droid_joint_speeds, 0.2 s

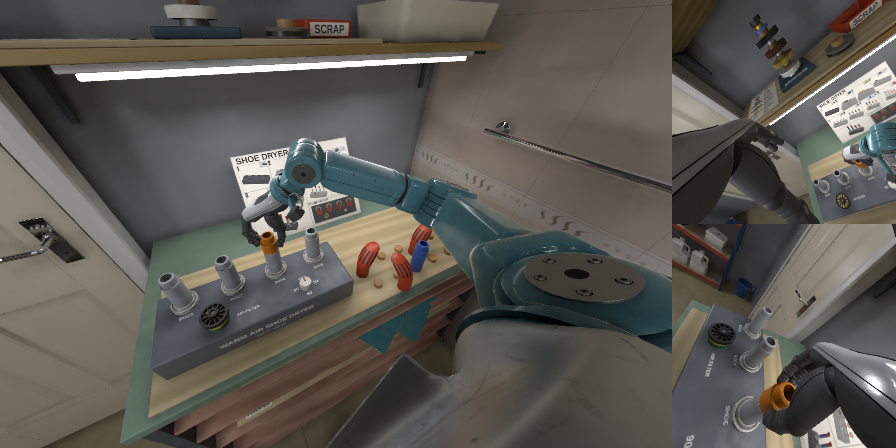R joints 66 50 -53 110 69 -72 11, 506 -189 194, 0 0 -100, 77 64 0, 39, tips 14 18 124, 21 72 125, 3 72 125. L joints 151 -15 -78 37 -85 108 -125, 402 -79 616, 0 0 -100, -100 0 0, 96, tips 15 12 123, 21 -106 124, 4 -106 125. Torso joints 348. Base. Camera 118 -57 564, 57 -51 -64, -67 -74 0

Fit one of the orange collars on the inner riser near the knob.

[0.15, -0.02, 0.06, -0.01, 0.11, -0.16, 0.02, 0.33, 0.005, -0.034, 0.000, 0.000, 0.039, 0.000, 0.005, 0.034, 0.000, 0.00, 0.00, 0.00, 0.00, 0.00, 0.00, 0.00, 0.00, 0.000, 0.000, 0.000, 0.000, 0.000, 0.000, 0.000, 0.000, 0.000, 0.000, 0.000, 0.000, 0.00]
